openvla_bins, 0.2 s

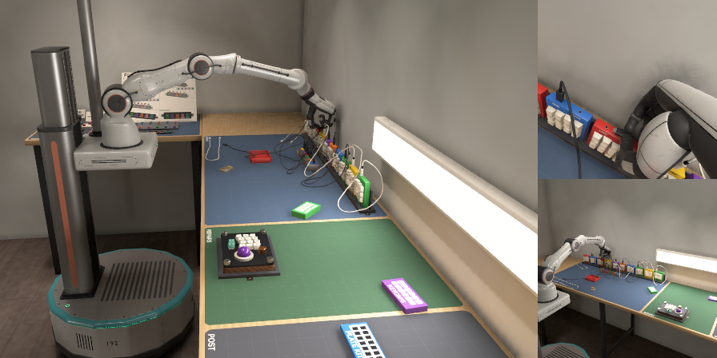R 238 -229 2224, -3 85 52, 98 -7 17, 0, tips 25 53 154, 26 81 156, 9 62 98, -14 58 87, -30 57 78. Base. Camera 659, 1 -94 -35

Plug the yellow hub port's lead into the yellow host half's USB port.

128 127 128 128 128 128 0 128 128 128 128 128 128 128 128 128 128 128 127 128 128 128 128 128 128
